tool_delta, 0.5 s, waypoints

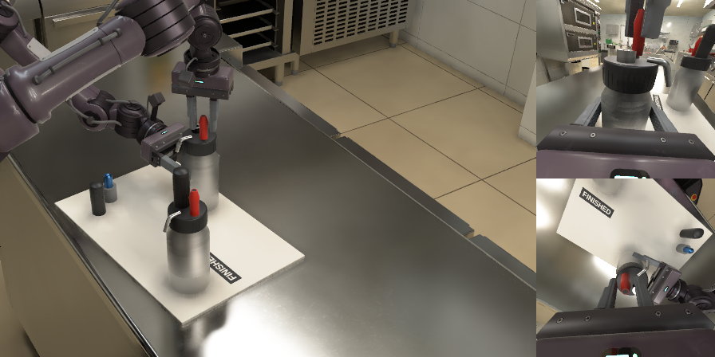R -99 801 1364, 0 100 2, -98 0 18, 29. L -108 914 1383, 77 14 -62, -63 0 -78, 77. Base. Camera 1890, 2 56 83, 100 -4 0

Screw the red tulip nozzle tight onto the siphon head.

R500500499499503389500 L500500500500500500490 B500500500
